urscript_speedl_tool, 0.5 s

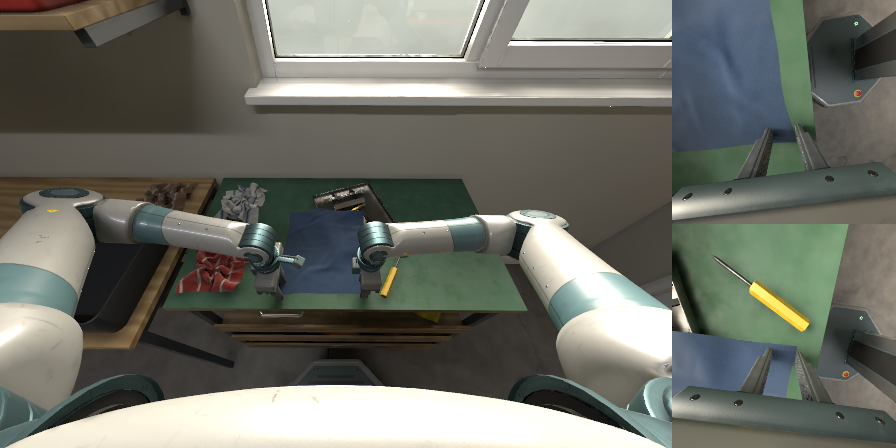R 87 674 274, 0 100 0, -1 0 -100, 42. L -172 674 269, 0 100 0, -1 0 -100, 41. Base. Head 0 52. Camera 689, 0 79 61, 100 0 0

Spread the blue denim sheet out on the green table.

speedl(in_tool([0.000, 0.000, 0.008, 0.00, 0.00, 0.00]), a=5) # right
rq_move(171) # right
speedl(in_tool([0.000, 0.001, 0.006, 0.00, 0.00, 0.00]), a=5) # left
rq_move(173) # left
set_base([0.000, 0.000, 0.000])
set_head([0.00, 0.00])
